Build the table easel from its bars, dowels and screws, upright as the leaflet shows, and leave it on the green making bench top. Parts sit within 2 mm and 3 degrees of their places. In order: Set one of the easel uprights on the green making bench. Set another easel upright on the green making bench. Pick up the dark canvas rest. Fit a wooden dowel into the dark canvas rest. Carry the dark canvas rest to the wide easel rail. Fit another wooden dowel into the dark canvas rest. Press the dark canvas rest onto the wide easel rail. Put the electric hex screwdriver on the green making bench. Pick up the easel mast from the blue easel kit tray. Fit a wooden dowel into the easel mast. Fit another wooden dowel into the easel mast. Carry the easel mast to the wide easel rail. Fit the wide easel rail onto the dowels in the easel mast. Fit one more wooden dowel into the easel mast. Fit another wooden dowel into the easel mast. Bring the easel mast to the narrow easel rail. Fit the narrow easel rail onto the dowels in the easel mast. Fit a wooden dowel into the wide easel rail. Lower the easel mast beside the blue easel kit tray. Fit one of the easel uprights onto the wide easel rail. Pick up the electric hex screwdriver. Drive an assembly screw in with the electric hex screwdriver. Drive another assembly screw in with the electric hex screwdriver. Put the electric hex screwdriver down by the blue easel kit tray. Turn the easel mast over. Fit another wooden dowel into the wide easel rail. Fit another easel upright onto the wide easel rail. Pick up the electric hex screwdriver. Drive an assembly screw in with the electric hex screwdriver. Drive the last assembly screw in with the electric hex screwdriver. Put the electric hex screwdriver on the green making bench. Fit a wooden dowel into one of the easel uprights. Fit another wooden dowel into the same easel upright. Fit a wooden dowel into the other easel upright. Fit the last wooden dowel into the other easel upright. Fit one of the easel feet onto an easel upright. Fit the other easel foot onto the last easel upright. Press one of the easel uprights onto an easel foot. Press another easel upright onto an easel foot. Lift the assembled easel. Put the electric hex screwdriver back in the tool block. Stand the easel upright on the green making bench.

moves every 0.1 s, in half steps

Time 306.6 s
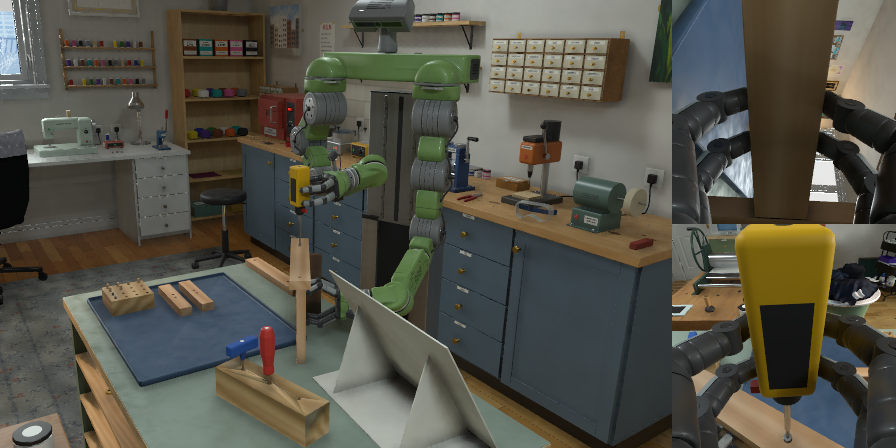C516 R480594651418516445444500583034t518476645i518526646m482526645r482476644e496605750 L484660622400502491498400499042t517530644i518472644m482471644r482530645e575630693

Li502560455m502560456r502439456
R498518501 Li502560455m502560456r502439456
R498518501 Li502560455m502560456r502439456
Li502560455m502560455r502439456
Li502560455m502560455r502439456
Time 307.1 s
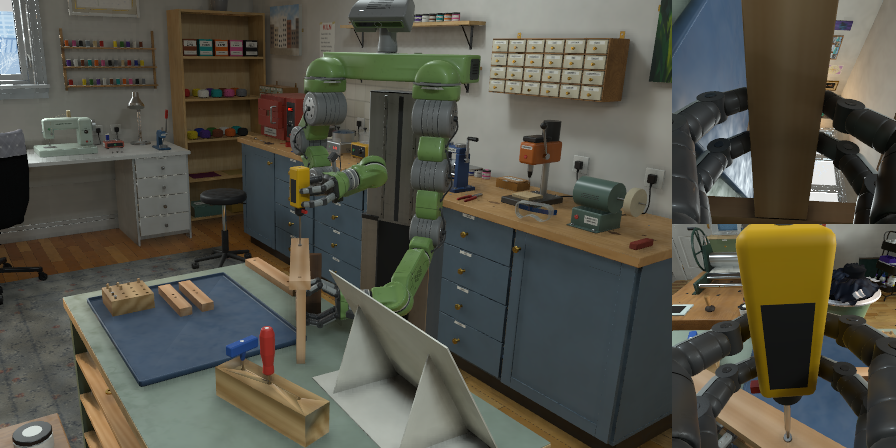C516 R480594651418516445444500583034t518476645i518526646m482527645r482476644e496605750 L484660622400502491498400499042t517530644i518472644m482471644r482530645e575630693

Li502560455m502560455r502439456
Li502560455m502560456r502439456
Li502560455m502560456r502439456
Li502560455m502560456r502439456
Li502560455m502560455r502439456
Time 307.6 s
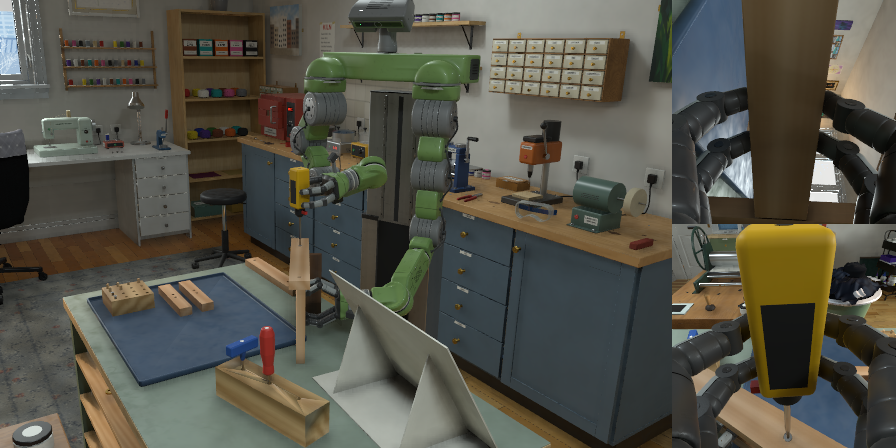C516 R480595651419516444443500582034t518476645i518526646m482527645r482476644e496605751 L483660622400502491498400499042t517530644i518472644m482471644r482530645e575630693

R497512503 Li502560455m502560455r502439456
R497512503t500543476i500439447m500441446r500557458 Li502560455m502560456r502439456
R499514503 Li502560455m502560456r502439456
R497514503t500542477i500438444m500440445r500556460 Lt501453474i502560454m502560456r502439456
R496516502 Li502560454m502560456r502439456
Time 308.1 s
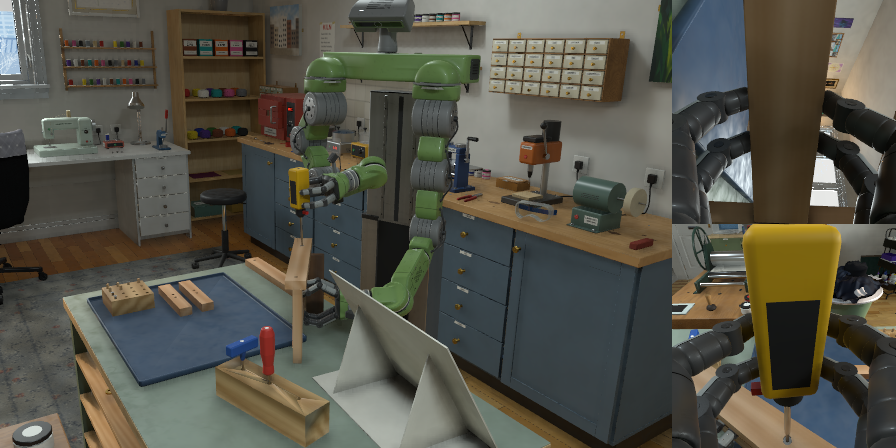C516 R480595651419517444443501582034t519477644i518527647m482527645r482477643e496605751 L483660622400502492498400499042t518530645i518472645m482471644r482530645e575630693

Li502560454m502560456r502439456
Li502560454m502560456r502439456
Li502560454m502560456r502439456
Li502560454m502560456r502439456
R496514502 Li502560454m502560456r502439456
R496508502 Li502560454m502560456r502439456
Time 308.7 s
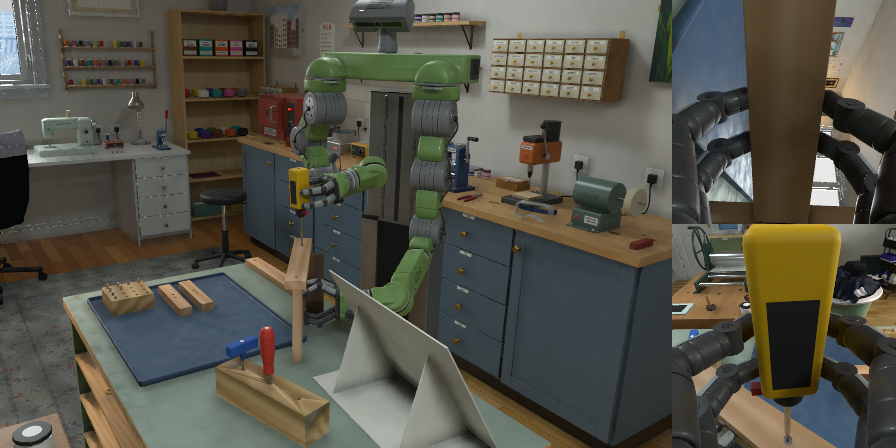C516 R481595651419517444443500583034t519477644i518527647m482527645r482477643e496606751 L483660622400502492498400499042t518530645i518472645m482471644r482530645e575630692

R496498502 Li502560454m502560456r502439456
R496482502r500556461 Li502560454m502560456r502439456
R496462502 Li502560454m502560456r502439456
R497442503 Li502560454m502559457r502438456
R496430506t500545471i500438449m500440452r500557455 Li502559455m502558459r502437455
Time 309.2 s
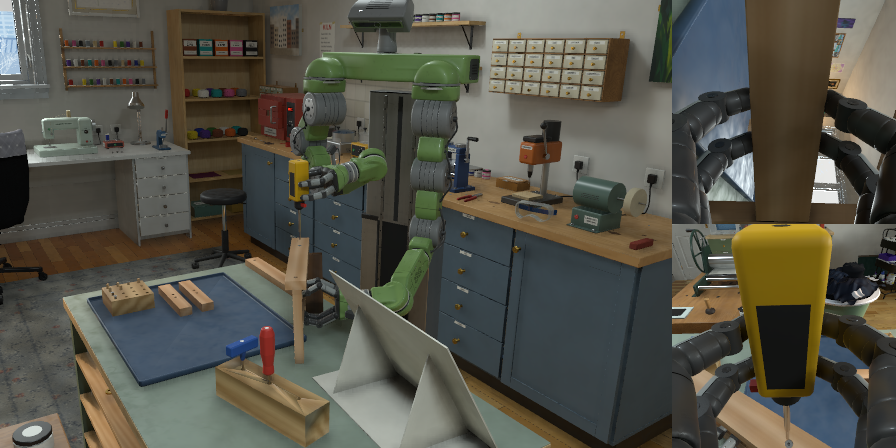C516 R480588651418517445445500583034t518475646i518525645m482525644r482475645e497604749 L483661622400503492497400499042t518531645i518473644m482472643r482531645e575630693

R496434506t500547469i500440452m500441455r500558452 Li502558456m502558459r502437455
R482446508501508502500t500548468i500441455m500442458r500559451 Li502558456m502558459r502437455
R457472512500512500500 Li502558456m502558459r502437455
R433500516500516500500 Li502558456m502558459r502437455
R413524521500518500500 Li502558456m502558459r502437455
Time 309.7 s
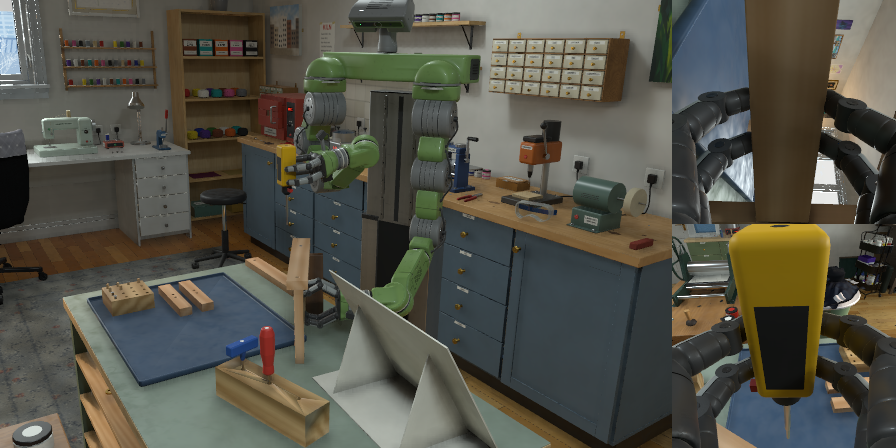C516 R469580653413518454453500588034t518475645i518526644m482526644r482476645e498602746 L484661622400502491498400499042t518531645i518473644m482472643r482531645e575630693

R404536525500520500500e488506523 Li502558456m502558459r502437455
R400542526500522500500 Li502558456m502558459r502437455
R400542526499522498500 Li502558456m502558459r502437455
R401542524499522498500 Li502558456m502558459r502437455
R401542524500520500500 Li502558456m502558459r502437455
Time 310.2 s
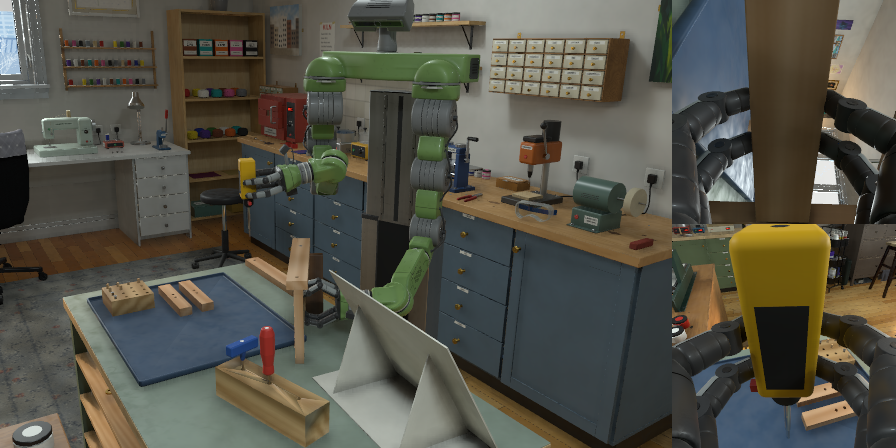C516 R441592659406519472471500596034t518476645i518526644m482526644r482476645e495604750 L484661622400502491498400499042t518531645i518473644m482472643r482531645e575630693

R399542524500520500500 Li502558456m502558459r502437455
R400540526500520500500 Li502558456m502558459r502437455
R402542525500522500500 Li502558456m502558459r502437455
R401542524500522500500 Lt500451473i502558456m503558459r502437455
R401542524500520500500 Li502558456m503558459r502437455
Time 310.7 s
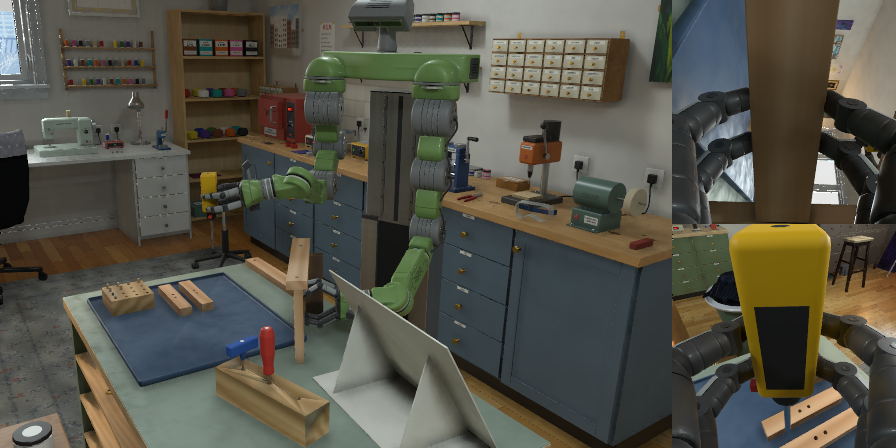C516 R414603665402519491491499600034t518476645i518526644m482526644r482476645e494607745 L484661622400502491498400499042t518531645i518473644m482472643r482531645e575630693

R401542524500520500500 Li502558456m503558459r502437455
R399540524500520500500 Li502558456m503558459r502437455
R399540523498520501500 Li502558456m503558459r502437455
R401542524498520501500 Li502558456m503558459r502437455
R401542524500520500500 Li502558456m503558459r502437455
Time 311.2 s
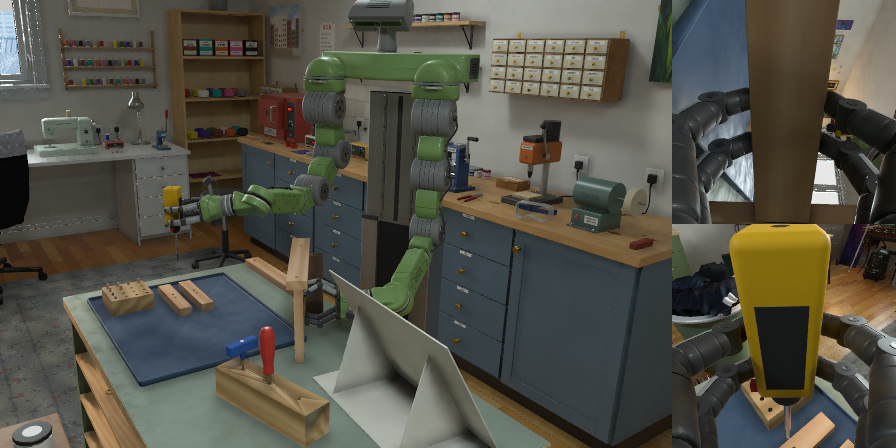C516 R386615671402518510510499599034t518476645i518526644m482526644r482476645e486609734 L484661622400503491498400499042t518531645i518473644m482472643r482531645e575630693

R401540524501520502500 L502500504500500500500i502558456m503558459r502437455
R400540522499520503500 Li502558456m503558460r502437455
R400540522498520501500 Li502558456m503558460r502437455
R402538521498518501500t500547468i500440456r500558451 Li502558456m503558460r502437455
R407538521500518500500 Li502558456m503558460r502437455
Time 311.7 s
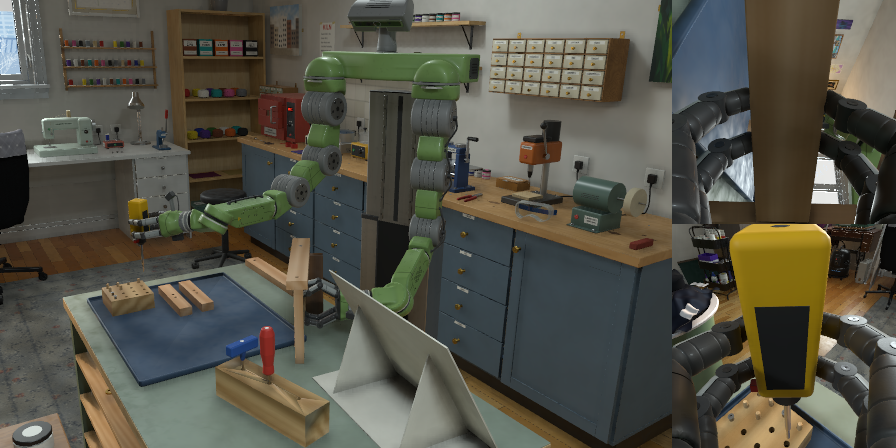C516 R359626677406517529529499596034t518476645i518526645m482526644r482476645e470607720 L484661622400502491498400499042t518531645i518473644m482472643r482531645e575630693

R423532518500516500500 Li502558456m503558460r503437455
R447520513498510501500 Li502558456m503558460r503437455
R473510508 Li503558456m503558460r503437455
R491502504 Li503558456m503558460r503437455
R501498502499500498500 Li503558456m503558460r503437455
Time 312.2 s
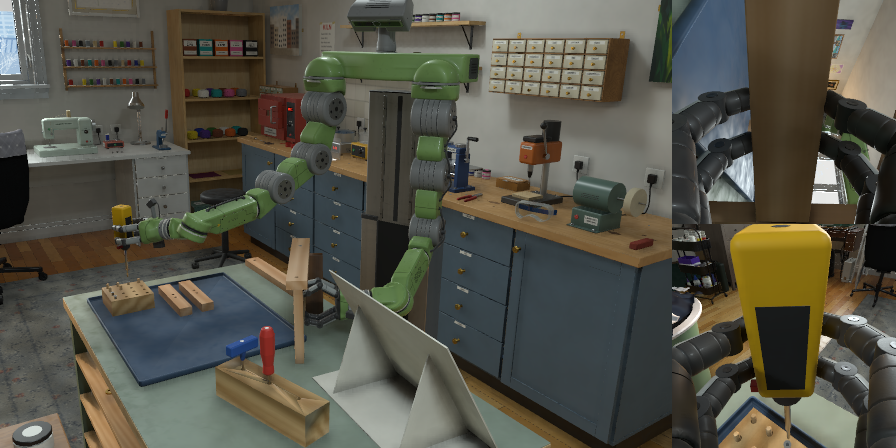C516 R349630680408516535535499594034t518476645i518526645m482526644r482476645e459602713 L484661622400502491498400499042t518531645i518473644m482472643r482531645e575630693

Li503558456m503558460r503437455
Li503558456m503558460r503437455
R503498501500498500500 Li503558456m503558460r503437455
R503502501498498501500 Li503558456m503558460r503437455
R503506503498496501500 Li503558456m503558460r503437455
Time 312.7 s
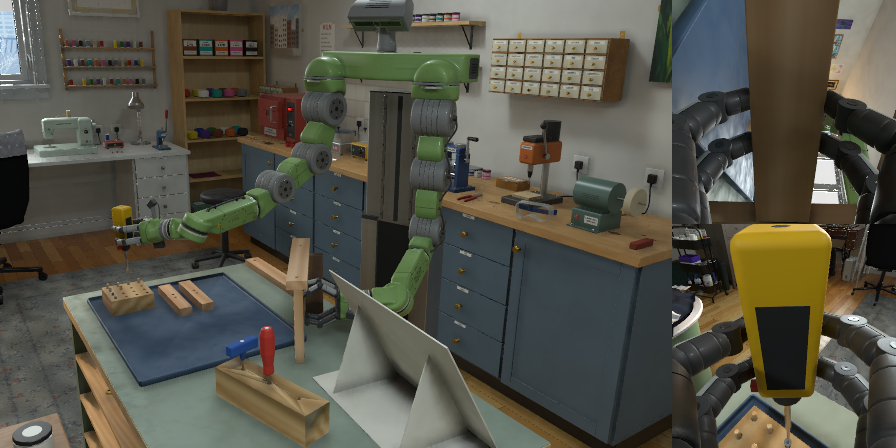C516 R349631680408517534535500594034t518476645i518526645m482526644r482476645e459602713 L484661622400502491498400499042t518531645i518473644m482472643r482531645e575630693

R503508501498496501500 Li503558456m503558460r503437455
R503510501 Li503558456m503558460r503437455
R503508501498498501500 Li503558456m503558460r503437455
R503506501 Li503558456m503558460r503437455
R503506503 Li503558456m503558461r503437455
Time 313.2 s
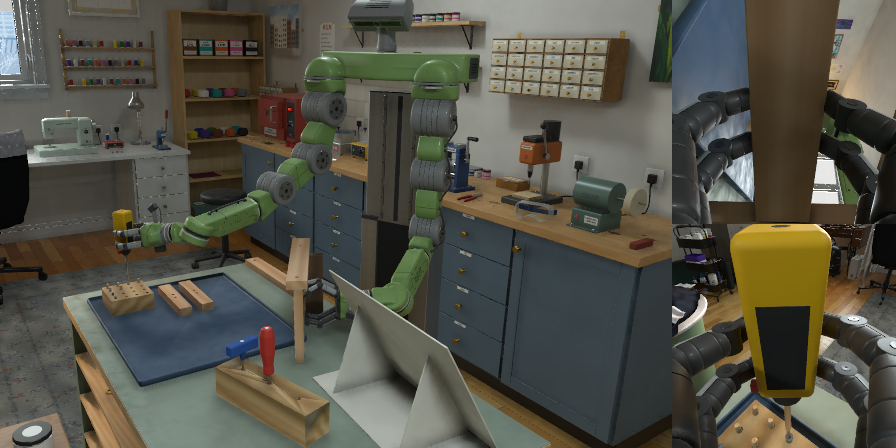C516 R349634679407517532533501595034t518476645i518526645m482526644r482476645e459603714 L484661622400502491498400499042t518531645i518473644m482472643r482531645e575630693

R503504501 Li503558456m503558461r503437455
R503506503t501547467i500440457r500558450 Li503558456m503558461r503437455
Li503558456m503558460r503437455
Li503558456m503558460r503437455
R501500502 Li503558456m503558460r503437455
